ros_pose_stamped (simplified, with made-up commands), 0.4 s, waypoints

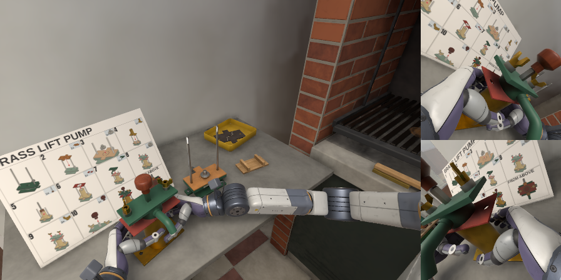R 569 166 53, -7 94 -33, 100 7 0, 78, tips 15 0 124, 21 94 125, 4 93 125, -13 94 122, -28 95 107. L 565 191 90, 20 -97 -11, -98 -20 0, 73, tips 15 -3 124, 21 -91 126, 4 -91 125, -13 -91 122, -27 -92 108. Base. Camera 156 277 592, 68 -48 -55, -59 -81 -3
right_pose: {position: {x: 0.5687, y: 0.1659, z: 0.0530}, orientation: {x: -0.555, y: -0.598, z: -0.394, w: 0.423}}
right_gripper: {position: 0.0784}
right_thumb: {thumb_x: 0.0152, thumb_y: 0.0002, thumb_z: 0.1243}
right_index: {index_x: 0.0209, index_y: 0.0936, index_z: 0.1253}
right_middle: {middle_x: 0.0042, middle_y: 0.0934, middle_z: 0.1255}
right_ring: {ring_x: -0.0125, ring_y: 0.0940, ring_z: 0.1215}
right_little: {little_x: -0.0278, little_y: 0.0954, little_z: 0.1069}
left_pose: {position: {x: 0.5648, y: 0.1905, z: 0.0900}, orientation: {x: 0.575, y: -0.471, z: 0.518, w: 0.423}}
left_gripper: {position: 0.0732}
left_thumb: {thumb_x: 0.0150, thumb_y: -0.0029, thumb_z: 0.1244}
left_index: {index_x: 0.0211, index_y: -0.0907, index_z: 0.1255}
left_middle: {middle_x: 0.0040, middle_y: -0.0914, middle_z: 0.1254}
left_ring: {ring_x: -0.0128, ring_y: -0.0911, ring_z: 0.1217}
left_little: {little_x: -0.0274, little_y: -0.0923, little_z: 0.1081}
base: {forward: 0.0000, left: 0.0000, turn_left: 0.000}

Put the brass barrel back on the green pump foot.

right_pose: {position: {x: 0.5684, y: 0.1680, z: 0.0530}, orientation: {x: -0.555, y: -0.598, z: -0.395, w: 0.422}}
right_gripper: {position: 0.0678}
right_thumb: {thumb_x: 0.0152, thumb_y: 0.0061, thumb_z: 0.1243}
right_index: {index_x: 0.0210, index_y: 0.0876, index_z: 0.1252}
right_middle: {middle_x: 0.0041, middle_y: 0.0884, middle_z: 0.1255}
right_ring: {ring_x: -0.0125, ring_y: 0.0890, ring_z: 0.1215}
right_little: {little_x: -0.0278, little_y: 0.0914, little_z: 0.1079}
left_pose: {position: {x: 0.5651, y: 0.1887, z: 0.0901}, orientation: {x: 0.577, y: -0.472, z: 0.517, w: 0.421}}
left_gripper: {position: 0.0644}
left_thumb: {thumb_x: 0.0150, thumb_y: -0.0079, thumb_z: 0.1244}
left_index: {index_x: 0.0211, index_y: -0.0867, index_z: 0.1255}
left_middle: {middle_x: 0.0041, middle_y: -0.0864, middle_z: 0.1254}
left_ring: {ring_x: -0.0127, ring_y: -0.0861, ring_z: 0.1217}
left_little: {little_x: -0.0274, little_y: -0.0893, little_z: 0.1091}
